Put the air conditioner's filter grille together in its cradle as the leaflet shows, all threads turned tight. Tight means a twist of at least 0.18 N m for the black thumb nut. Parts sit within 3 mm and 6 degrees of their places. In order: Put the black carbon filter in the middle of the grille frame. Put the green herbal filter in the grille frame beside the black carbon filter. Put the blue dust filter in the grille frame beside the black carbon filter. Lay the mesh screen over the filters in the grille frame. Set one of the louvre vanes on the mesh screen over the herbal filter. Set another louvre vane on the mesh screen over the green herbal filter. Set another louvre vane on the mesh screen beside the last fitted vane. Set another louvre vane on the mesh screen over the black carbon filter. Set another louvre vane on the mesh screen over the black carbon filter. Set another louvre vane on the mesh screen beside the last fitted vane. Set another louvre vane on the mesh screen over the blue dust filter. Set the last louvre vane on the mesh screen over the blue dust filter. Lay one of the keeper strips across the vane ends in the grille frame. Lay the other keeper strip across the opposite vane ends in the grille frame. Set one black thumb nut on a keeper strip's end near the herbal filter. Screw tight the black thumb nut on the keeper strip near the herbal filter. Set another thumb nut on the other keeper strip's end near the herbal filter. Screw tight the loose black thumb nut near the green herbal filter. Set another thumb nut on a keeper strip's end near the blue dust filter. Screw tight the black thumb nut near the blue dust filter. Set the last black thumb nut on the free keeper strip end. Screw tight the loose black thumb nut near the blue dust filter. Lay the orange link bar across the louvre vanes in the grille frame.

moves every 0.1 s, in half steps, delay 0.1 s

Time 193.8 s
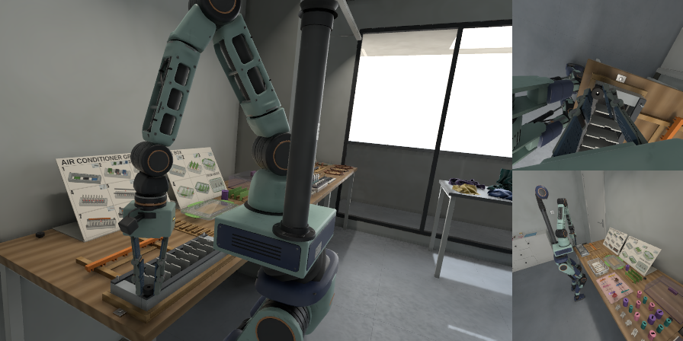C510 R449592393500600500400500499024e473439413

R500502500500592500500
R500502500500564500512
R500502500500534500500
hold
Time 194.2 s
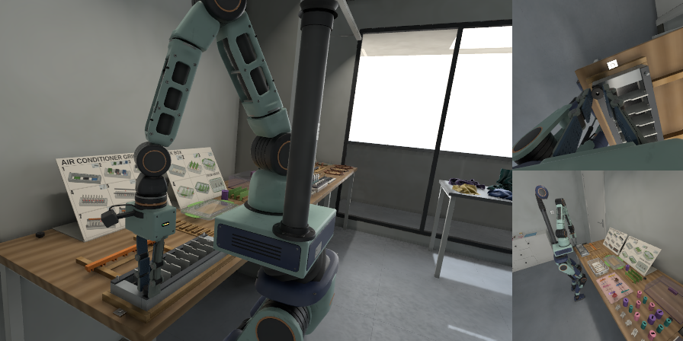C510 R449592393500600500418500557027e477439407

hold
hold
hold
R500500500500476500500
R500500500500448500500
